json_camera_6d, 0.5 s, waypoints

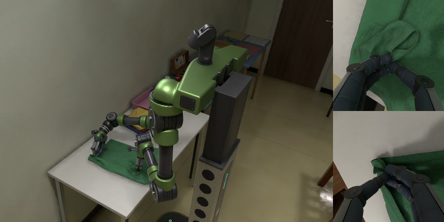R -436 264 1887, -30 94 13, 49 4 87, 0, tips 0 -4 144, 12 4 147, -12 3 147. L -163 333 1813, -19 91 38, 6 -37 93, 0, tips 0 7 145, 12 -4 147, -12 -4 147. Base. Camera 1328, 8 -83 -55
{"right": {"position": [-0.436, 0.264, 1.887], "rotation": [-0.819, -0.327, 0.472, 0.488, 0.038, 0.872], "gripper": 0.000, "thumb": [0.000, -0.004, 0.144], "index": [0.012, 0.004, 0.147], "middle": [-0.012, 0.003, 0.147]}, "left": {"position": [-0.163, 0.333, 1.813], "rotation": [-0.980, -0.198, -0.018, 0.058, -0.374, 0.926], "gripper": 0.000, "thumb": [0.000, 0.007, 0.145], "index": [0.012, -0.004, 0.147], "middle": [-0.012, -0.004, 0.147]}, "base": [0.000, 0.000, 0.000]}

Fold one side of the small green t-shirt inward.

{"right": {"position": [-0.436, 0.264, 1.889], "rotation": [-0.819, -0.328, 0.471, 0.489, 0.030, 0.872], "gripper": 0.000, "thumb": [0.000, 0.018, 0.132], "index": [0.012, -0.016, 0.137], "middle": [-0.012, -0.015, 0.137]}, "left": {"position": [-0.163, 0.333, 1.813], "rotation": [-0.982, -0.188, -0.016, 0.058, -0.379, 0.924], "gripper": 0.000, "thumb": [0.000, -0.016, 0.132], "index": [0.012, 0.015, 0.137], "middle": [-0.012, 0.016, 0.137]}, "base": [0.000, 0.000, 0.000]}
